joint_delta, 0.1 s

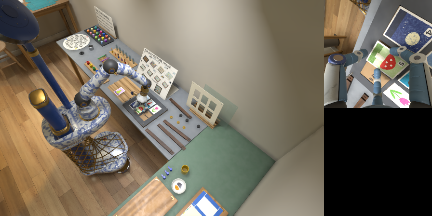R joints 12 42 -3 100 -9 62 -16, 418 -134 871, -42 -6 -91, 90 10 -42, 57, tips 0 -33 146, 34 18 147, -34 17 147. Torso joints 544. Base. Camera 48 -1035 2186, 33 49 -81, 83 -56 0

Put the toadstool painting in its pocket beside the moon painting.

R500501500501499498499485t500500500i494499499m506499499 B500500500
